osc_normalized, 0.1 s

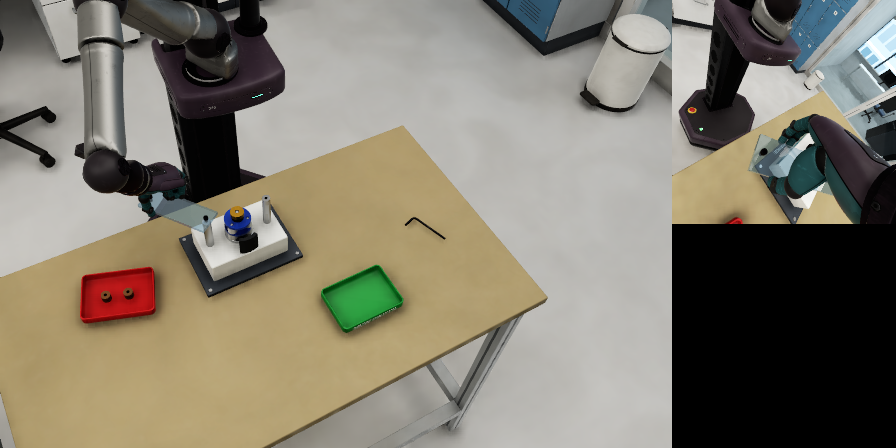R 435 -229 153, -1 -1 -100, -49 87 0, 52, tips 14 11 125, 23 77 125, 6 80 125, -9 41 60, -21 40 55. Base. Camera 1347 -325 1255, -52 29 -80, 43 90 5

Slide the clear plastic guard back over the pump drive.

[-0.026, 0.049, 0.000, -0.001, 0.001, -0.150, 0.23, 0.000, 0.000, 0.000, 0.000, 0.007, 0.004, 0.000, 0.000, 0.000, -0.006, 0.000, -0.010, 0.000, 0.000, 0.000, 0.000, 0.000, 0.000]
